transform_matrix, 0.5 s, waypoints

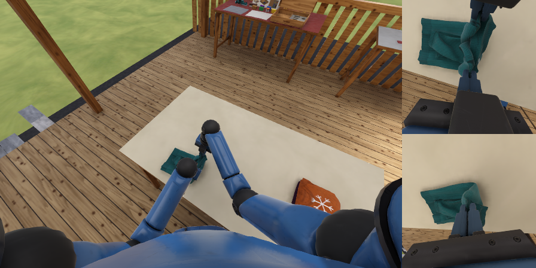R 523 -34 147, 2 15 -99, -50 -85 -14, 6. L 414 29 149, 31 -3 -95, -50 -85 -14, 4. Base. Head -3 54. Camera 103 -4 911, 58 -3 -81, -5 -100 0
right matrix: 0.865 -0.502 0.022 0.523 -0.499 -0.854 0.147 -0.034 -0.055 -0.138 -0.989 0.147; gripper: 0.006
left matrix: 0.807 -0.504 0.309 0.414 -0.521 -0.853 -0.031 0.029 0.279 -0.136 -0.951 0.149; gripper: 0.004
base: 0.000 0.000 0.000
head: -0.051 0.951

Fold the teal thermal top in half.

right matrix: 0.862 -0.503 0.061 0.547 -0.505 -0.845 0.173 0.008 -0.036 -0.180 -0.983 0.137; gripper: 0.007
left matrix: 0.796 -0.499 0.342 0.437 -0.530 -0.848 -0.003 0.071 0.292 -0.179 -0.940 0.139; gripper: 0.002
